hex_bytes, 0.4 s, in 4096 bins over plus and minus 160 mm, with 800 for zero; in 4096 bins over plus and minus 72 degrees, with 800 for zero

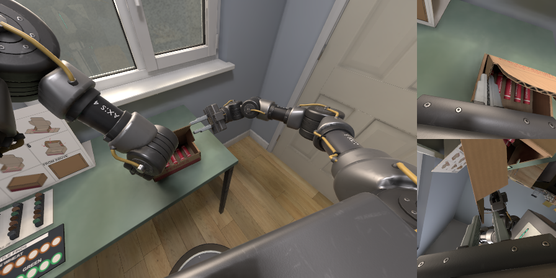R -54 398 421, -83 -4 -55, 41 63 -66, 25. L -230 464 328, -36 73 58, 82 -5 57, 2. Base. Camera 1387, 0 74 67, 100 0 0

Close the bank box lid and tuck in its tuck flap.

80D80188E80E80180AFFF800800800800800800FFF800800800
